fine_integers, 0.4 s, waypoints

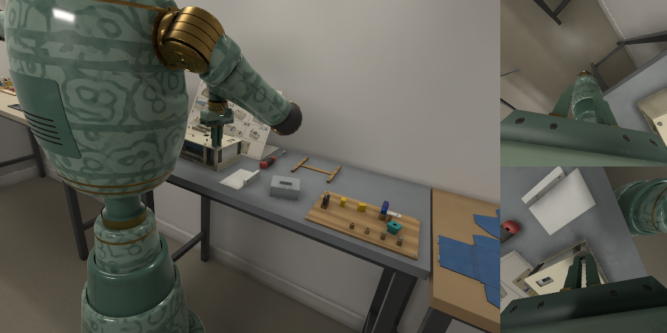R 331 -94 968, 0 0 -100, -95 32 0, 9. L 254 387 1023, 0 0 -100, 61 -79 0, 38. Base. Camera -461 -666 1332, 80 43 -42, 50 -86 7
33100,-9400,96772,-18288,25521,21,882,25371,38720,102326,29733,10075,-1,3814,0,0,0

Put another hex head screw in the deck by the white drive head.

33122,-9368,96623,-9371,29960,17,35,25405,38719,102317,29734,10073,-10,3814,4,7,3
